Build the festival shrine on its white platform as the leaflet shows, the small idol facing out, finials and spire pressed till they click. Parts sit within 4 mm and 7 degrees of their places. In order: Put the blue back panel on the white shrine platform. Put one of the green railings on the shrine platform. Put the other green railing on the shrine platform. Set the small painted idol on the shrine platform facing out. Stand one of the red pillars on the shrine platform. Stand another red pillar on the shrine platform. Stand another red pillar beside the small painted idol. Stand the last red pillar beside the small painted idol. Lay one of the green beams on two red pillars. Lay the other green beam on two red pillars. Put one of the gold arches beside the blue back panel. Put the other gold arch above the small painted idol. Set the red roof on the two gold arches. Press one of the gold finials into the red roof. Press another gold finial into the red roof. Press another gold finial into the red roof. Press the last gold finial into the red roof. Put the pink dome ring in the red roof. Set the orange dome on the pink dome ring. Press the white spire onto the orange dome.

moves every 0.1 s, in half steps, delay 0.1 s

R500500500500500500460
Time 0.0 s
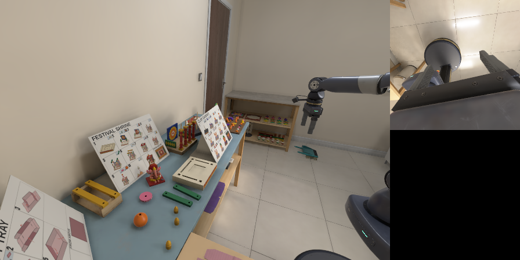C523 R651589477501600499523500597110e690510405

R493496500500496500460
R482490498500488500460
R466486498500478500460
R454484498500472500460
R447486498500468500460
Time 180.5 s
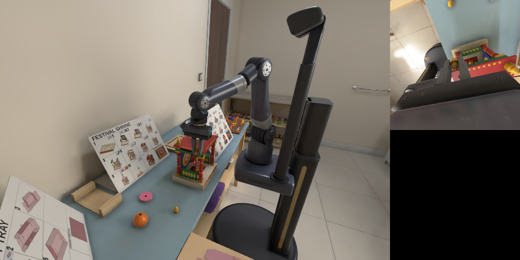C523 R506601430499600499409500541018e572513471

R515482537
R509492520
R503498507
hold
hold
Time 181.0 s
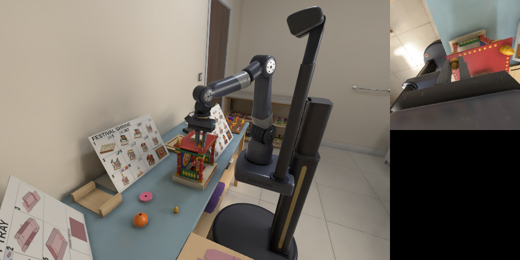C523 R509597436500600500409500541018e578511477

R509504512501500498500
R515508521
R513510517
R507512507
R502516504
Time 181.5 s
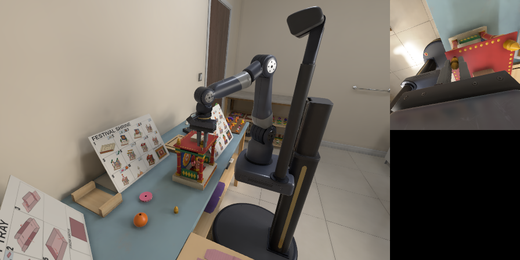C523 R511599439501600500409500541018e580510478

R501518503
R502518501
R502518501
R501516503
R501522503
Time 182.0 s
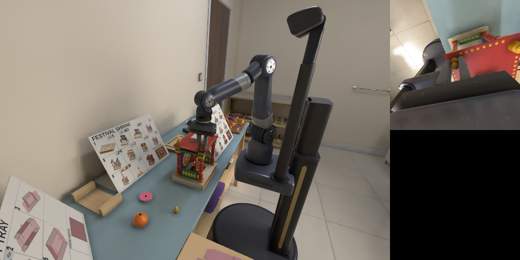C523 R511603439500600500409500541018e578510477

R502522501
hold
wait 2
R501504503
R501494503
R502492501
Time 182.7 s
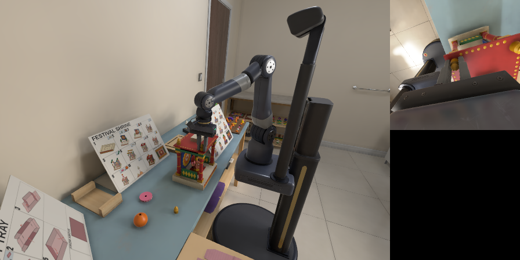C523 R511604439500600500409500541018e578511477

hold
R502494501502500501500
hold
hold
R501500503
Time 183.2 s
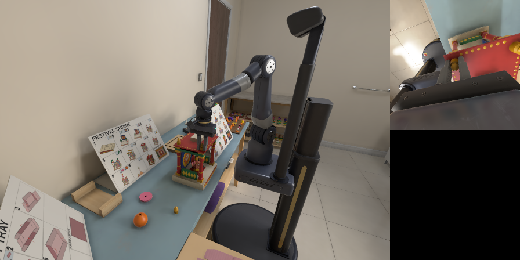C523 R511604439501600501409500541018e578511477

R501502503500500500513
hold
hold
hold
R502496501
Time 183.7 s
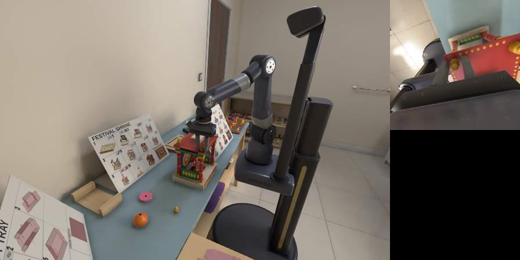C523 R511604439501600500409500541031e578511477

R502476501
R499460497
R485478474
R467512447500500500504
R457538429
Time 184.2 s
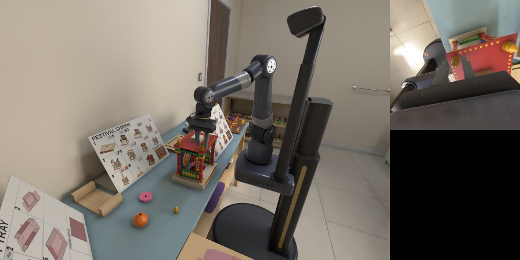C523 R509599437500600501409500541031e578511476

R457550426
R457560429
R458564431
R460570435
R462574436
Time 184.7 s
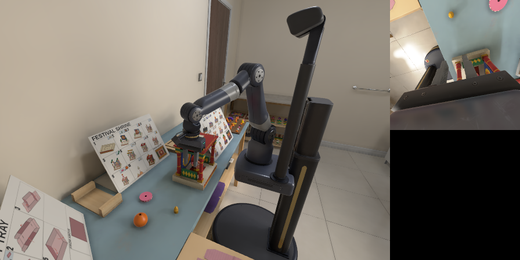C523 R497613417501600501409500541035e561520461

R464574440
R464578440498500503500
R468580445
R474580455
R484570476
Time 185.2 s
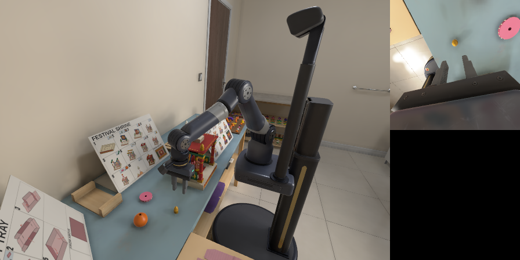C523 R487635400500600501409500541035e547537447

R495556492
R502530501
hold
hold
hold
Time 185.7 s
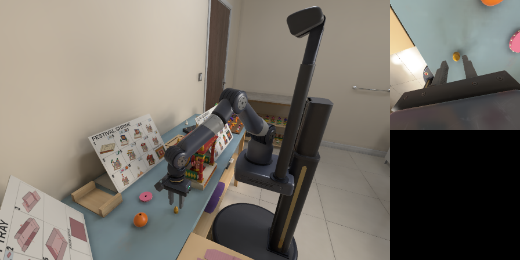C523 R485647397500600501409499541035e542544442

R497516505498498499500
R496534507
R499538506
R501532503
R501524503
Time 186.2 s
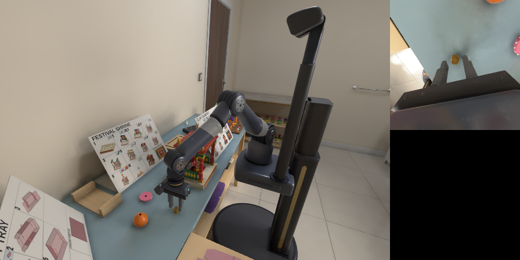C523 R484653398500600500408500540035e540547442

R501518503
R502508501
hold
hold
R502498501500500500464
